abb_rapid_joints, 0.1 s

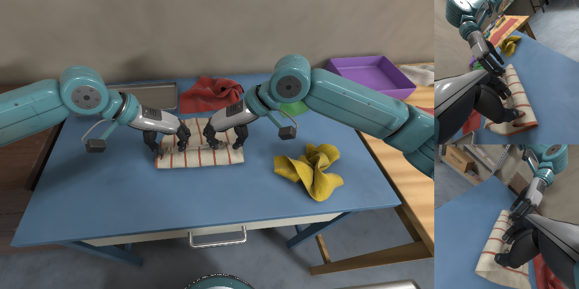R joints 71 37 -65 107 78 -65 -18, 474 -59 844, 0 1 -100, 19 98 1, 34, tips 15 22 124, 21 71 125, 4 72 125. L joints 82 42 -79 107 88 -56 -21, 479 81 843, 1 -1 -100, -17 99 -1, 34, tips 15 -22 124, 21 -71 126, 4 -72 126. Torso joints 218. Base. Head -6 54. Camera 178 -7 1262, 58 -6 -81, -10 -99 0
T_ROB_R: MoveAbsJ [70.7,36.6,-65.2,107.5,78.3,-65.3,-17.6], vmax, fine, tool0;
T_ROB_R: g_MoveTo 34.1;
T_ROB_R: Set_thumb [14.9,22.2,124.2];
T_ROB_R: Set_index [20.8,71.1,125.1];
T_ROB_R: Set_middle [3.9,71.6,125.4];
T_ROB_L: MoveAbsJ [81.7,42.4,-79.0,106.7,87.6,-55.7,-21.4], vmax, fine, tool0;
T_ROB_L: g_MoveTo 34.3;
T_ROB_L: Set_thumb [15.0,-22.2,124.4];
T_ROB_L: Set_index [21.5,-71.4,125.6];
T_ROB_L: Set_middle [4.3,-71.6,125.5];
Set_torso [218.5];
Set_base [0.0,0.0,0.0];
Set_head [-5.8,54.3];

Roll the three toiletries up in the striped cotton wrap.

T_ROB_R: MoveAbsJ [69.4,37.1,-65.7,108.4,77.2,-64.4,-17.3], vmax, fine, tool0;
T_ROB_R: g_MoveTo 34.4;
T_ROB_R: Set_thumb [14.8,22.1,124.3];
T_ROB_R: Set_index [21.5,70.5,125.4];
T_ROB_R: Set_middle [4.6,72.0,125.3];
T_ROB_L: MoveAbsJ [80.4,42.8,-79.5,107.6,86.4,-54.8,-21.1], vmax, fine, tool0;
T_ROB_L: g_MoveTo 34.7;
T_ROB_L: Set_thumb [15.1,-22.2,124.2];
T_ROB_L: Set_index [21.4,-71.3,125.5];
T_ROB_L: Set_middle [4.3,-72.1,125.6];
Set_base [0.2,0.1,0.0];
